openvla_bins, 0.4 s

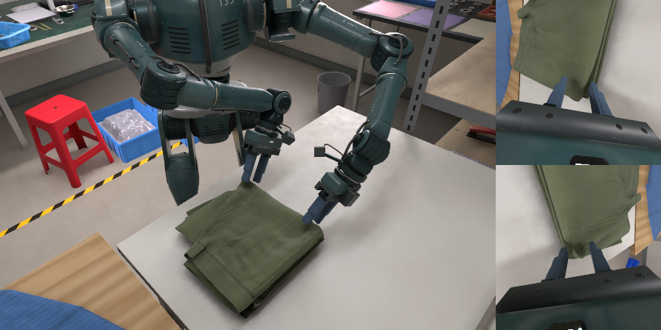R 11 33 984, -30 94 16, -61 -6 -79, 40. L 152 123 867, -53 77 35, 62 7 78, 40. Base. Camera 1525, -4 -77 -63

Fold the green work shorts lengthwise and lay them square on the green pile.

138 104 121 147 140 112 92 138 104 121 147 139 113 94 128 128 128
